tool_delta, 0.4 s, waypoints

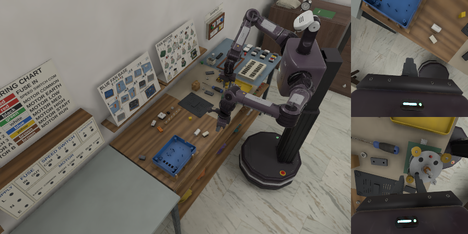R 304 1295 1403, 0 100 1, 93 1 -37, 29. L 179 1203 930, -20 98 -4, 21 8 97, 0. Base. Camera 1440, -5 76 65, 100 6 0

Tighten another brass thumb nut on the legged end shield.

R501500500500500404500 L500500500 B500500500
